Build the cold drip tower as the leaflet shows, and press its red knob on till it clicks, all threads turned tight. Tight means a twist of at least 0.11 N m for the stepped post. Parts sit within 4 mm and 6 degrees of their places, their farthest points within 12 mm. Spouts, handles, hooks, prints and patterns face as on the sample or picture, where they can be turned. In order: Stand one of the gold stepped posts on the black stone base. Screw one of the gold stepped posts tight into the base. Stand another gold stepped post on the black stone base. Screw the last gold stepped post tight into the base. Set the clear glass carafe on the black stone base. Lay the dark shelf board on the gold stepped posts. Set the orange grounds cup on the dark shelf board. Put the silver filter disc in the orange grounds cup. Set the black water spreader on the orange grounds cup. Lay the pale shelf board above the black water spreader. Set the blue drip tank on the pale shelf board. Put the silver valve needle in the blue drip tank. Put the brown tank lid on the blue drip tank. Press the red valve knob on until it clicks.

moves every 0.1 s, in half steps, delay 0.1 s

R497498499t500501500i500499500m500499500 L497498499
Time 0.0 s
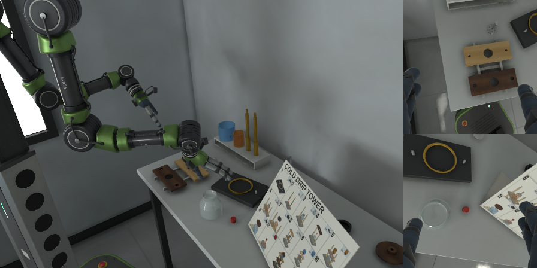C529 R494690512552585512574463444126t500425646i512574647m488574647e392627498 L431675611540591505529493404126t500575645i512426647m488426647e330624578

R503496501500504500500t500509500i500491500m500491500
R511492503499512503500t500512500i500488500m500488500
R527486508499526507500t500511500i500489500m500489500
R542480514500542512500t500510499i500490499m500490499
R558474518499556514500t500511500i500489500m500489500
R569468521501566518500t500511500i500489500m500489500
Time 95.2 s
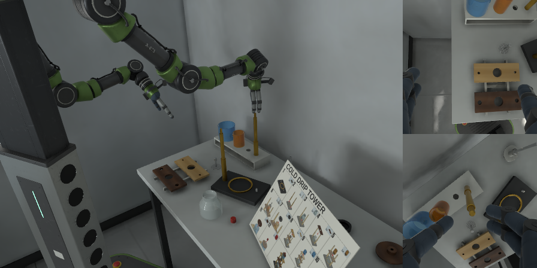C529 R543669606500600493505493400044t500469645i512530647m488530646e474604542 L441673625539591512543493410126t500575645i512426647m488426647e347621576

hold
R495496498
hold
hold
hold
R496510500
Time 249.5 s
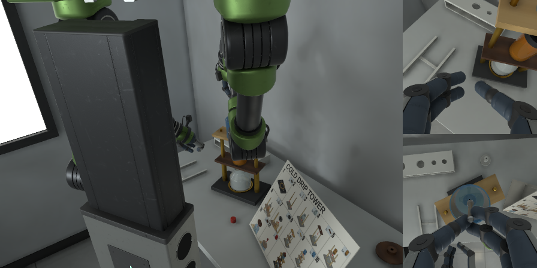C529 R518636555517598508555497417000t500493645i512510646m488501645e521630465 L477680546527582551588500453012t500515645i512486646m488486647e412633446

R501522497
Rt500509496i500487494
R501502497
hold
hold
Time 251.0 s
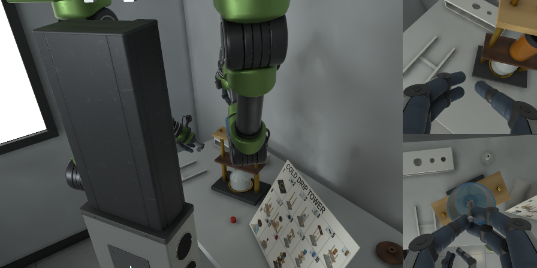C529 R517644555517598508555497417000t500493645i512510646m488501645e521632462 L476680546527582551588500453012t500515645i512486646m488486647e412633446

R504520495
R504520495502498504500
R503516496
R501512497
R501508497
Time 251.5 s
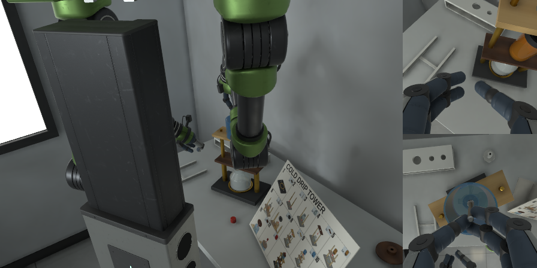C529 R518648555515599509556499417000t500493645i512510646m488501645e521633459 L477680546527582551588500453012t500515645i512486646m488486647e412633446

hold
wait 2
Rt500504498i500493497m500498499
Rt500501500i500499500m500499500
Rt500498500i500502500m500502500
Rt500497500i500503500m500503500
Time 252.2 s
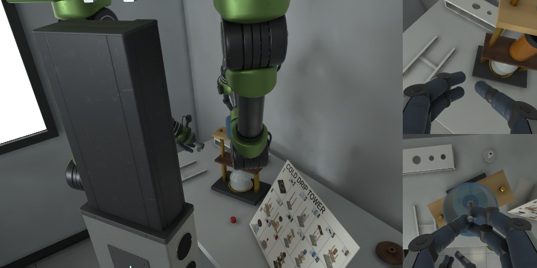C529 R518648555515599509556499417000t500493645i512510646m488502645e521633459 L477680546527582551588500453012t500515645i512486646m488486647e412633446

Rt500496500i500504500m500504500
Rt500491500i500508500m500511501
Ri500507500m500512501
Ri500503500m500511501
Rt500497500m500507501
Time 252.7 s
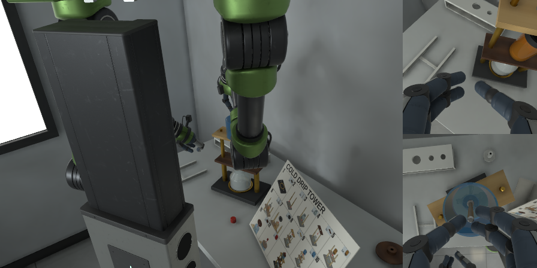C529 R518648555515599509556499417012t500485645i512517646m488510645e521633459 L477680546527582551588500453012t500515645i512486646m488486647e412633446

hold
R494494494t500499501
R484484488
R480472472502502499500t500491500i500509500m500510500
R486462450504504495500t500484500i500516500m500516500
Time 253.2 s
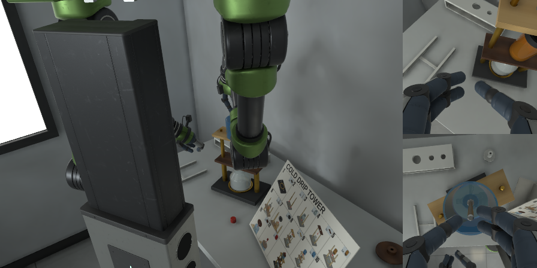C529 R517648555515599509556499417019t500482646i512517646m488517646e521633459 L477680546527582551588500453012t500515645i512486646m488486647e412633446

R512466430506506490500
R548482414509508484500t500491500
R581502410512508480500i500504500m500504500
R601522410513510477500
R608536413513510477500
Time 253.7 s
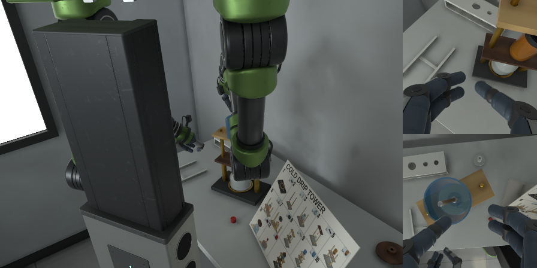C529 R521643542522597513553499415049t500466646i512533647m488532646e521637448 L476680546527582551588500453012t500515645i512486646m488486647e412633446

R608546418511512478500
R605552421509512479500
R605558426510512481500
R605564429508512482500
R603568430506512483500
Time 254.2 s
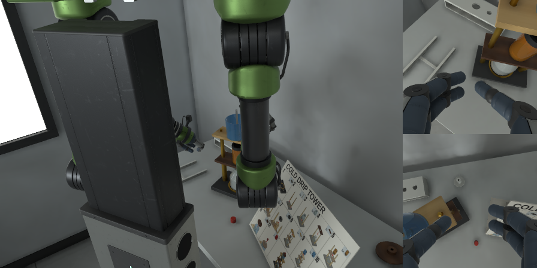C529 R544652526537591518546499411050t500466646i512533647m488533646e522639423 L477680546527582551588500453012t500515645i512486646m488486647e412633446

R602570432506512485500
R603572434504512486500
R601574435503512489500
R601576435502512492500
R599578436502512495500
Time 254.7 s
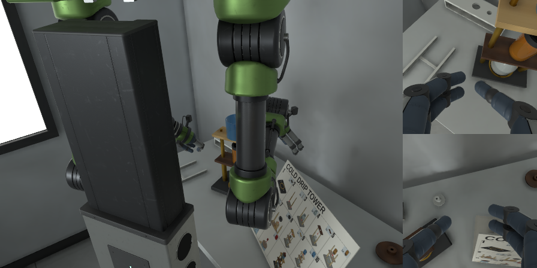C529 R565666512547586518538498408050t500466646i512533647m488533646e516638407 L477680546527582551588500453012t500515645i512486646m488486647e412633446

R599578436501512497500
R599578436500512500500
R599578434497512504500
R599578434497514506500
R598578433495514507500
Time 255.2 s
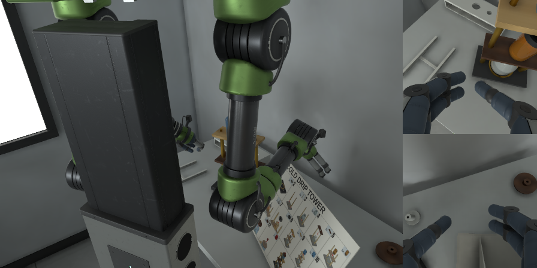C529 R584681500550586515531498405050t500466646i512533647m488533646e508637408 L477680546527582551588500453012t500515645i512486646m488486647e412633446

R595578432496514509500
R594578430496514514500
R595576427495514516500
R594574426494514519500
R593574424494514519500
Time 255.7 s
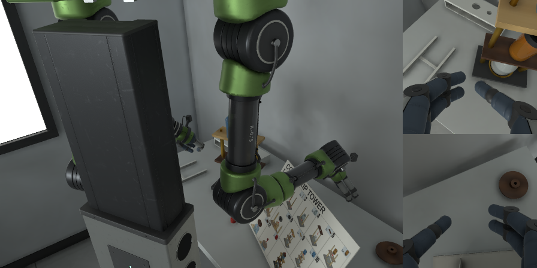C529 R603697486544589508522498403050t500466646i512533647m488533646e512639418 L477680546527582551588500453012t500515645i512486646m488486647e412633446

R591574420495514521500
R590574419495514523500
R586574416496514525500
R583572418496514525500
R576566422496514525500
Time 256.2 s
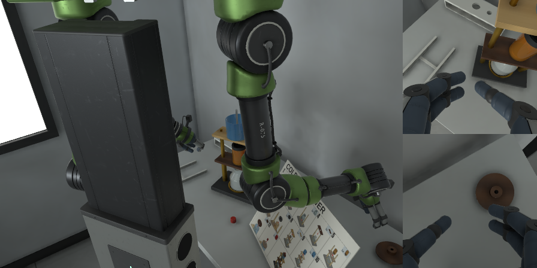C529 R622713470531595502513497401050t500466646i512533647m488533646e529639427 L477680546527582551588500453012t500515645i512486646m488486647e412633446

R564556433496512523500
R547540449498510517500
R527526467499506510500
hold
R502502492
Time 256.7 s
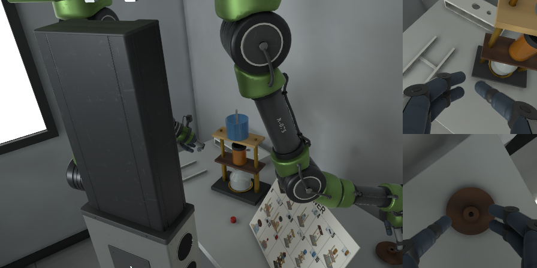C529 R636726456514599498505497400050t500466646i512533647m488533646e550635428 L477680546527582551588500453012t500515645i512486646m488486647e412633446

hold
hold
hold
hold
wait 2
R496498502
